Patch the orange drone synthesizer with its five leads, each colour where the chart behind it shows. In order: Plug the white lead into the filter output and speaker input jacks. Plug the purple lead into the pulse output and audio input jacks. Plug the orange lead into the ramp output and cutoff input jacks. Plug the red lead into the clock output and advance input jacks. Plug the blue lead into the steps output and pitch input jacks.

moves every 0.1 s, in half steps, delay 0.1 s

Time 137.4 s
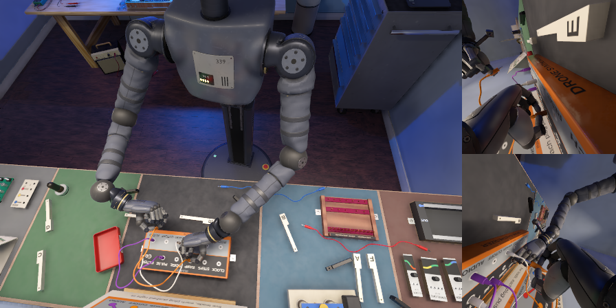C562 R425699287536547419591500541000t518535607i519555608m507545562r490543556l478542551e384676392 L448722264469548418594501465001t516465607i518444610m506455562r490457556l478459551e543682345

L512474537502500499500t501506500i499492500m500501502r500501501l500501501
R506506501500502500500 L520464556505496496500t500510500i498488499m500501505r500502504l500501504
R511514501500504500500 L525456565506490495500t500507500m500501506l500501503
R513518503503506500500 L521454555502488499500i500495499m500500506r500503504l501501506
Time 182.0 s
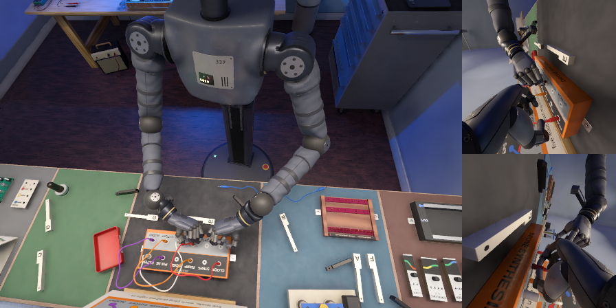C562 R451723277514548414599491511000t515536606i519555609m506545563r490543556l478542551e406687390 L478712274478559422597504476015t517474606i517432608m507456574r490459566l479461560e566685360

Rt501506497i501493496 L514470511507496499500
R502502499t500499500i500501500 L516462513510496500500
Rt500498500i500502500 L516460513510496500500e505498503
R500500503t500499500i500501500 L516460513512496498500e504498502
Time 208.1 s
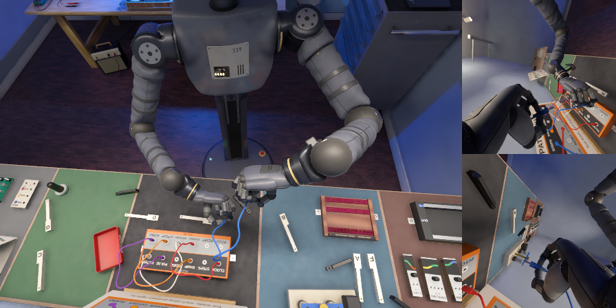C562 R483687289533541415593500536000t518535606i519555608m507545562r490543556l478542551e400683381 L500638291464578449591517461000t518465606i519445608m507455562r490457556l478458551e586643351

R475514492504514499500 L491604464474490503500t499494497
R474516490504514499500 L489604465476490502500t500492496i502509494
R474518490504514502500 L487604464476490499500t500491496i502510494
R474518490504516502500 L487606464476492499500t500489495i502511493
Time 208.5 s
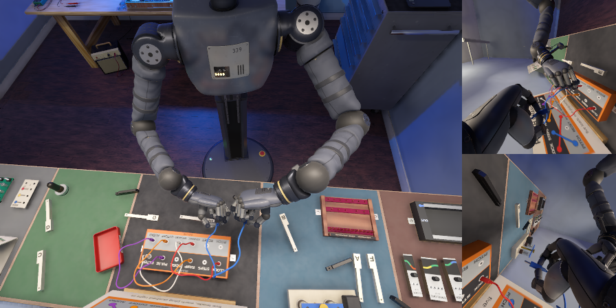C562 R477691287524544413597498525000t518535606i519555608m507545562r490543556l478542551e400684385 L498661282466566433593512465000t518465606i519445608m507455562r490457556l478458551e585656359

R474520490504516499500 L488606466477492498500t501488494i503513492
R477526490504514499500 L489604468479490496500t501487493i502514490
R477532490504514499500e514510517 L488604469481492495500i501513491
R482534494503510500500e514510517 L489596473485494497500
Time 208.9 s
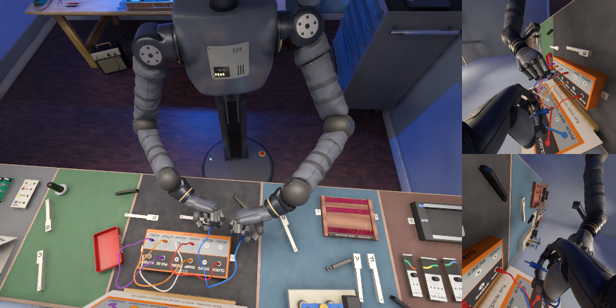C562 R472695285514547413599497514000t518535606i519555608m507545562r490543556l478542551e401686388 L495683274472554421595505469000t517464606i519445608m507455562r490457556l478458551e579667364

R489530496501506502500 L492582481487494497500
R493524498 L496560488
R498516501 L496538495497498500500t502488494i503513491
R501508502 L499520498t501492497i502509494
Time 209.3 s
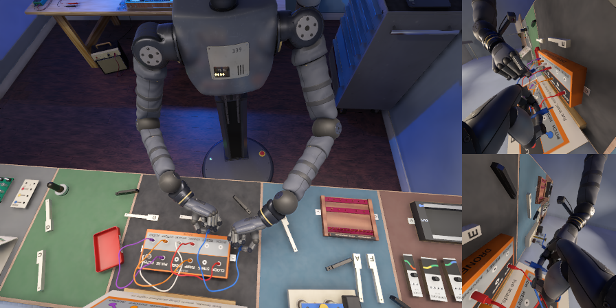C562 R468702284509548413600497509000t518535606i519555608m507545562r490543556l478542551e403687390 L494701270476547415596500473000t517464606i519445608m507455562r490457556l478458551e572673367

R501504502 L500510500t500495498i501507495
L502504499t500495498
R500500500
hold
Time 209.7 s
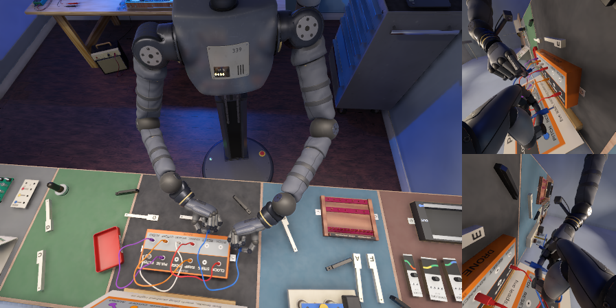C562 R469703284509548413600497509000t518535606i519555608m507545562r490543556l478542551e403687391 L494704269476547415596500473000t518465606i519445608m507455562r490457556l478458551e571674368

hold
R499512498502502499500 L500500500
R499526496502504499500
R499538493499508498500
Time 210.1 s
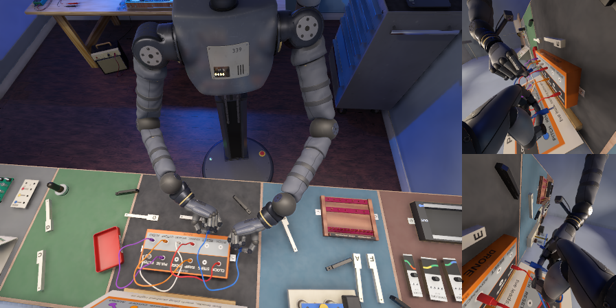C562 R468705283509549413600497508000t518535606i519555608m507545562r490543556l478542551e403687391 L494704269476547415596500473000t518465606i519445608m507455562r490457556l478458551e571674368

R498546488499510498500
R497546484500510500500
R495540475500512500500
R497526464500512500500
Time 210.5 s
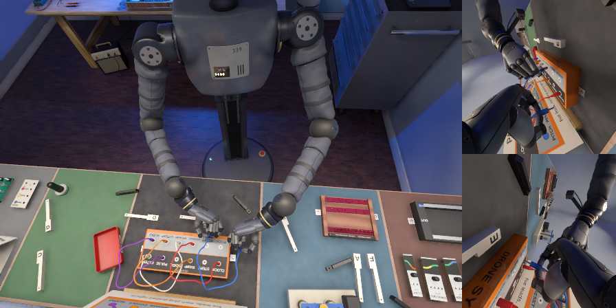C562 R468714280503549413600496501000t518535606i519555608m507545562r490543556l478542551e406689391 L494704269476547415596500473000t517465606i519445608m507455562r490457556l478458551e571674368

R497512456500512500500e539506478
R497502451500512500500
R497500451500512500500
R492498449500510500500
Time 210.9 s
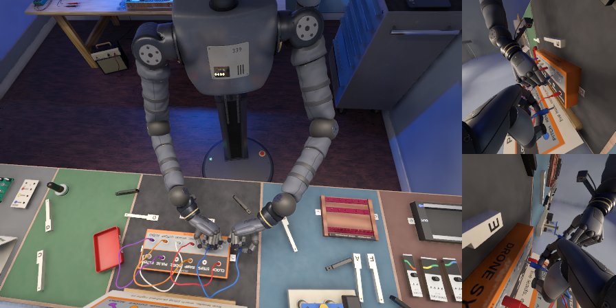C562 R466717271495549413600496492000t518535606i519555608m507545562r490543556l478542551e414690387 L494704269476547415596500473000t517465606i519445608m507455562r490457556l478458551e571674368

R488498453500506500500
R483498460500504500500
R482500468
R485500479
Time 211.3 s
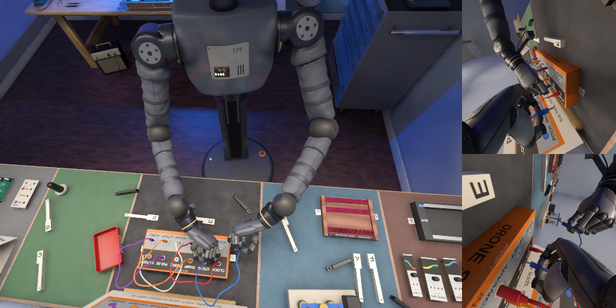C562 R464717261491549413599496488000t518535606i519555608m507545562r490543556l478542551e416688379 L494704269476547415596500473000t517465606i519445608m507455562r490457556l478458551e571674368

R490500488
R495500494
hold
hold
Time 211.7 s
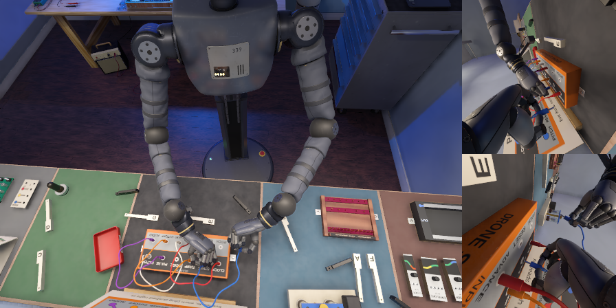C562 R462717258491549413599496488000t518535606i519555608m507545562r490543556l478542551e415686375 L494704269476547415596500473000t517465606i519445608m507455562r490457556l478458551e571674368

R500498500
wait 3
R498504501
R498506504
R498508504
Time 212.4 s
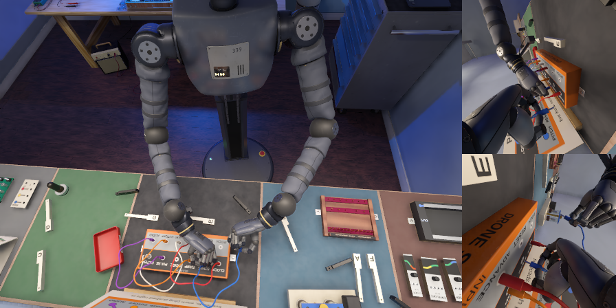C562 R461717258491549413599496488000t518535606i519555608m507545562r490543556l478542551e415686375 L494704269476547415596500473000t517465606i519445608m507455562r490457556l478458551e571674368

R500508503
R501506504 Lt501494497i501506496
R502502509
R500502510
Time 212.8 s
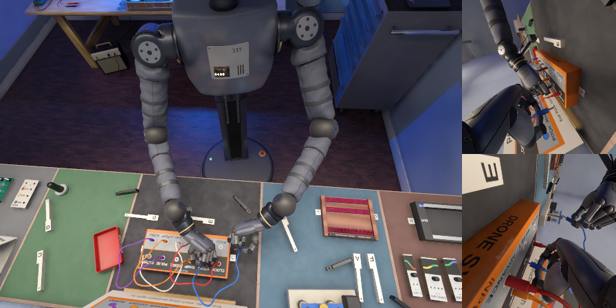C562 R462719259491549413599496488000t518535606i519555608m507545562r490543556l478542551e414686376 L494704269476547415596500473000t518465606i519445608m507455562r490457556l478458551e571674368

R500502510
R499502506
R500502503
hold
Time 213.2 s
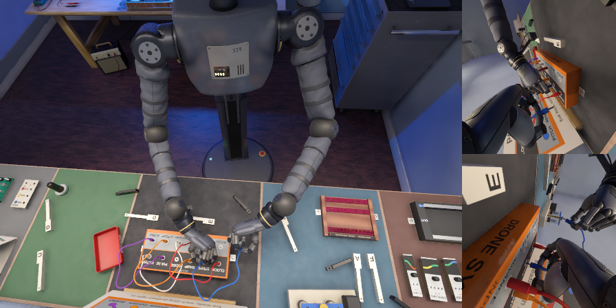C562 R462719261491549413599496488000t518535606i519556608m507545562r490543556l478542551e414687378 L494704269476547415596500473000t518465606i519445608m507455562r490457556l478458551e571674368

hold
R500506503499500498500t502513493i503488493m500500501r500500501
R500510503500500497500t503520488i504482488e501502504
R500512503500500497500t503520487i504481487
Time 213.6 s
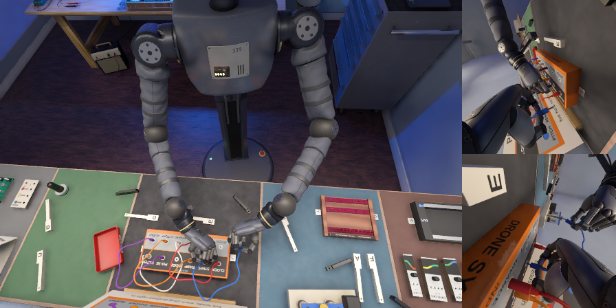C562 R462720261491548413599495487000t517536606i519555608m507545563r490543556l478542551e414687378 L494704269476547415596500473000t518465606i519445608m507455562r490457556l478458551e571674368

R500512503499500496500t503521487
R498514501501500494500i505480486r500500499
R497518503501500494500m500500499
R497520503501500494500
